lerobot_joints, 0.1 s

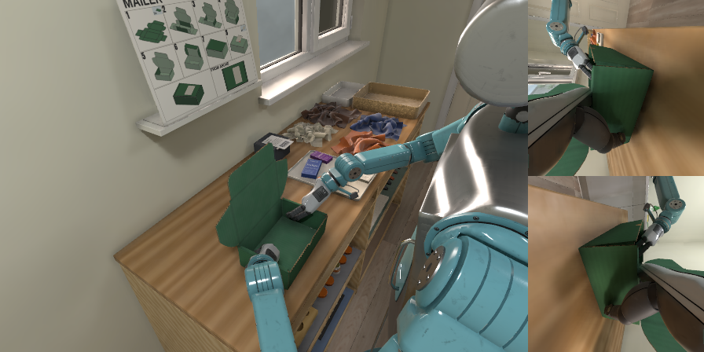R joints 33 46 -53 111 47 -32 -54, 487 -119 34, 68 7 -73, -3 100 6, 9, tips 16 38 124, 21 61 124, 5 63 125. L joints 20 36 -38 114 42 -43 -59, 480 114 33, 67 -2 -74, -4 100 -6, 9, tips 10 -35 123, 21 -58 125, 4 -60 124. Torso joints 304. Base. Camera 130 499 686, 49 -65 -58, -82 -57 -6
{"right_j1.pos": 32.7, "right_j2.pos": 45.6, "right_j3.pos": -53.0, "right_j4.pos": 111.0, "right_j5.pos": 47.3, "right_j6.pos": -32.3, "right_j7.pos": -54.5, "right_grip.pos": 10, "right_thumb_x.pos": 16.2, "right_thumb_y.pos": 37.8, "right_thumb_z.pos": 124.0, "right_index_x.pos": 21.0, "right_index_y.pos": 61.4, "right_index_z.pos": 124.1, "right_middle_x.pos": 4.8, "right_middle_y.pos": 62.7, "right_middle_z.pos": 124.8, "left_j1.pos": 20.4, "left_j2.pos": 36.2, "left_j3.pos": -37.6, "left_j4.pos": 113.5, "left_j5.pos": 41.5, "left_j6.pos": -43.0, "left_j7.pos": -58.9, "left_grip.pos": 10, "left_thumb_x.pos": 10.3, "left_thumb_y.pos": -34.7, "left_thumb_z.pos": 122.8, "left_index_x.pos": 21.2, "left_index_y.pos": -58.5, "left_index_z.pos": 124.5, "left_middle_x.pos": 4.0, "left_middle_y.pos": -59.5, "left_middle_z.pos": 124.4, "t1.pos": 303.7, "forward.pos": 0.0, "left.pos": 0.0, "turn_left.pos": 0.0}

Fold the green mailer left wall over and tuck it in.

{"right_j1.pos": 42.8, "right_j2.pos": 45.1, "right_j3.pos": -54.3, "right_j4.pos": 111.8, "right_j5.pos": 59.2, "right_j6.pos": -48.2, "right_j7.pos": -50.6, "right_grip.pos": 24, "right_thumb_x.pos": 15.2, "right_thumb_y.pos": 25.8, "right_thumb_z.pos": 124.0, "right_index_x.pos": 21.0, "right_index_y.pos": 72.4, "right_index_z.pos": 125.1, "right_middle_x.pos": 4.7, "right_middle_y.pos": 70.7, "right_middle_z.pos": 124.8, "left_j1.pos": 28.9, "left_j2.pos": 35.3, "left_j3.pos": -37.4, "left_j4.pos": 114.3, "left_j5.pos": 49.7, "left_j6.pos": -59.2, "left_j7.pos": -53.3, "left_grip.pos": 22, "left_thumb_x.pos": 12.4, "left_thumb_y.pos": -25.7, "left_thumb_z.pos": 122.8, "left_index_x.pos": 21.2, "left_index_y.pos": -68.5, "left_index_z.pos": 124.5, "left_middle_x.pos": 4.0, "left_middle_y.pos": -68.5, "left_middle_z.pos": 124.4, "t1.pos": 304.8, "forward.pos": 0.1, "left.pos": 0.1, "turn_left.pos": 0.0}
